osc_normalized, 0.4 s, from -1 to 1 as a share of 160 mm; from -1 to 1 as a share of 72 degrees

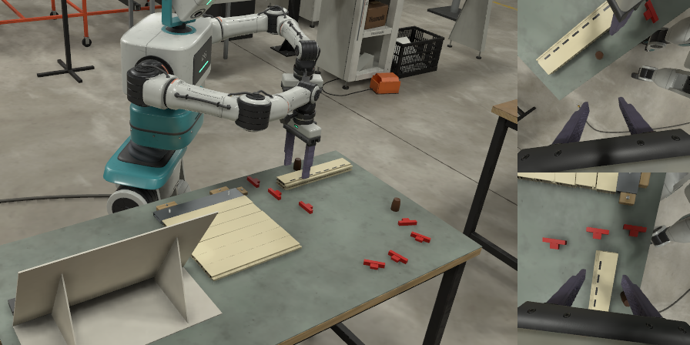R 466 -12 57, 0 0 -100, -71 71 0, 82. L 431 189 127, -3 10 -99, -95 -32 0, 68. Base. Camera 580 -1685 1006, -12 85 -50, 98 18 8

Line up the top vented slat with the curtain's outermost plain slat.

[-0.004, 0.000, -0.170, 0.000, 0.000, 0.000, -0.28, 0.000, 0.000, 0.000, 0.000, 0.000, 0.000, -0.05, 0.000, 0.000, 0.000]
